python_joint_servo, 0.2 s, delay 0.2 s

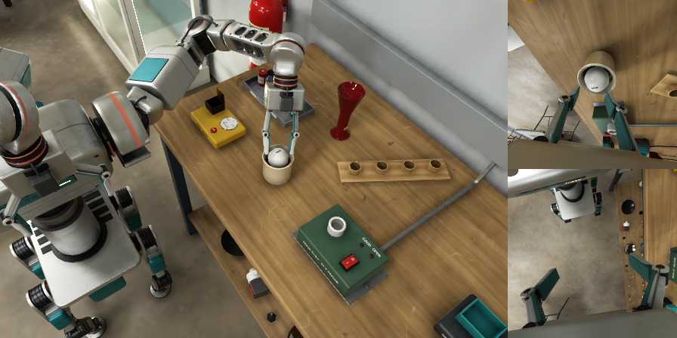R joints 157 -6 -78 65 -106 146 -153, 411 82 344, 0 0 -100, 0 100 0, 144. L joints 88 121 -50 106 -89 108 111, 373 617 138, 31 -28 -91, 50 86 -9, 57. Torso joints 145. Camera 923 156 994, -49 34 -80, 56 83 0
right.servo_j([2.748, -0.107, -1.356, 1.134, -1.846, 2.546, -2.679])
right.gripper.move(0.144)
left.servo_j([1.531, 2.106, -0.876, 1.852, -1.554, 1.888, 1.934])
left.gripper.move(0.057)
torso.move(0.145)

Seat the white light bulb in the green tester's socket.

right.servo_j([2.743, -0.106, -1.356, 1.134, -1.845, 2.544, -2.678])
left.servo_j([1.561, 2.089, -0.973, 1.846, -1.542, 1.862, 1.932])
